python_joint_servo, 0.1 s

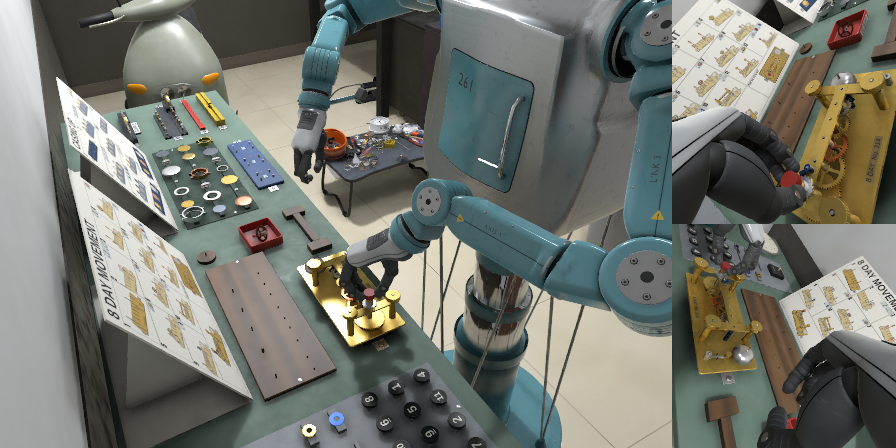R joints 21 71 -45 134 48 -50 20, 339 -227 156, -1 0 -100, 76 65 0, 10, tips 18 30 106, 17 65 108, 6 44 74. L joints 46 39 -80 120 21 -64 50, 369 67 96, 0 0 -100, -83 56 0, 12, tips 16 -35 123, 24 -61 124, 6 -62 124. Torso joints 432. Base. Camera 692 640 717, -34 -73 -59, -89 45 -4
right.servo_j([0.367, 1.248, -0.780, 2.340, 0.845, -0.868, 0.341])
right.gripper.move(0.010)
right.move_thumb(0.018, 0.030, 0.106)
right.move_index(0.017, 0.065, 0.108)
right.move_middle(0.006, 0.044, 0.074)
left.servo_j([0.798, 0.673, -1.394, 2.095, 0.373, -1.123, 0.876])
left.gripper.move(0.012)
left.move_thumb(0.016, -0.035, 0.123)
left.move_index(0.024, -0.061, 0.124)
left.move_middle(0.006, -0.062, 0.124)
torso.move(0.432)
base.move(0.000, 0.000, 0.000)

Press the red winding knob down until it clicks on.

left.servo_j([0.801, 0.673, -1.391, 2.097, 0.377, -1.127, 0.875])
left.gripper.move(0.000)
left.move_thumb(0.016, -0.043, 0.121)
left.move_index(0.023, -0.058, 0.123)
left.move_middle(0.006, -0.058, 0.123)
